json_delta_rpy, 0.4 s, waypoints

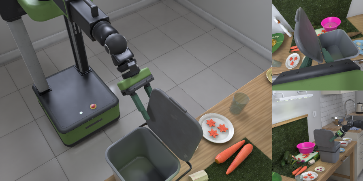R 900 -6 1031, 74 4 -67, 3 -100 -3, 40. Camera 1270 -341 1727, -53 38 -76, 59 81 0

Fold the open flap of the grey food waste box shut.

{"arm": {"position": {"x": 6.7, "y": -35.8, "z": 2.8}, "rotation": {"roll": 14.8, "pitch": 1.8, "yaw": -13.3}, "grip": 0.57}}
